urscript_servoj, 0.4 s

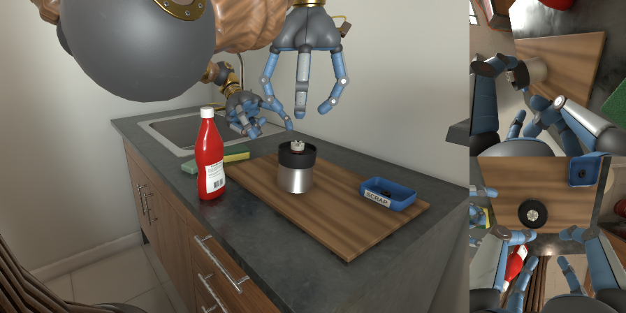R joints 64 29 -75 111 31 -115 165, 585 -290 238, 0 0 -100, -78 -63 0, 70, tips 0 -45 179, 45 0 179, 0 44 179, -45 0 179. L joints -48 30 64 63 23 -92 -61, 650 -105 86, -7 -78 -63, -67 50 -55, 33, tips 0 -37 113, 90 0 179, 0 -90 179, 22 0 131. Torso joints 623. Base. Camera 140 -651 365, 55 73 -40, 80 -61 -2
servoj([1.1094, 0.5109, -1.3068, 1.9399, 0.5490, -2.0146, 2.8816]) # right
rq_move(164) # right
set_thumb([0.000, -0.045, 0.179]) # right
set_index([0.045, 0.000, 0.179]) # right
set_middle([0.000, 0.044, 0.179]) # right
set_ring([-0.045, 0.000, 0.179]) # right
servoj([-0.8397, 0.5240, 1.1185, 1.1024, 0.3936, -1.6019, -1.0692]) # left
rq_move(212) # left
set_thumb([0.000, -0.037, 0.113]) # left
set_index([0.090, 0.000, 0.179]) # left
set_middle([0.000, -0.090, 0.179]) # left
set_ring([0.022, 0.000, 0.131]) # left
set_torso([0.623])
set_base([0.000, 0.000, 0.0000])

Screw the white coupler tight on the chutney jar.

halt
